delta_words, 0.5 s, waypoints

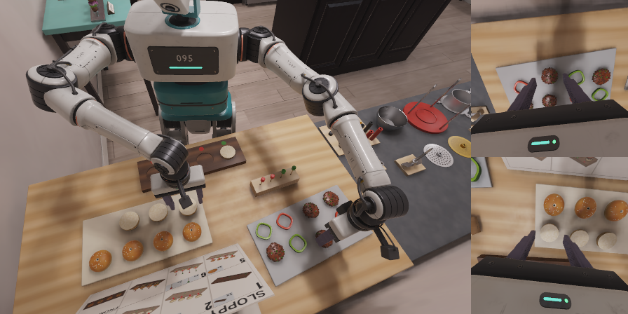R -117 670 263, 0 100 0, -97 0 -26, 74. L 317 668 167, 0 100 0, -92 0 -40, 70. Base. Camera 736, 4 84 54, 100 -5 0

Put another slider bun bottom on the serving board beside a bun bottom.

R down 37 away 1 tipaway 0 L right 0 B500500500
